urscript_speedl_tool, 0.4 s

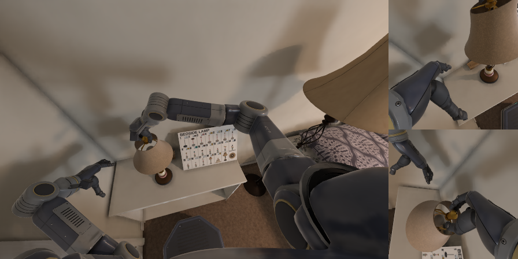R -218 470 333, 1 100 0, -93 1 37, 34, tips 15 22 125, 24 71 125, 6 71 125, -10 40 65, -22 40 58. L -388 593 202, 21 98 3, 14 0 -99, 96, tips 15 22 117, 21 -115 120, 4 -117 119, -12 -117 115, -28 -113 96. Base. Camera 936, 0 77 64, 100 0 0

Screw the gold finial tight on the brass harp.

speedl(in_tool([-0.002, -0.002, -0.001, 0.01, -0.02, -1.68]), a=5) # right
rq_move(164) # right
set_thumb([0.000, 0.000, 0.000]) # right
set_index([0.000, 0.000, 0.000]) # right
set_middle([0.000, 0.000, 0.000]) # right
set_ring([0.000, 0.000, 0.003]) # right
set_little([0.002, -0.001, 0.003]) # right
speedl(in_tool([0.001, 0.000, 0.000, 0.00, 0.00, 0.00]), a=5) # left
rq_move(0) # left
set_thumb([0.000, 0.000, 0.000]) # left
set_index([0.000, 0.000, 0.000]) # left
set_middle([0.000, 0.000, 0.000]) # left
set_ring([0.000, 0.000, 0.000]) # left
set_little([0.000, 0.000, 0.000]) # left
set_base([0.000, 0.000, 0.000])
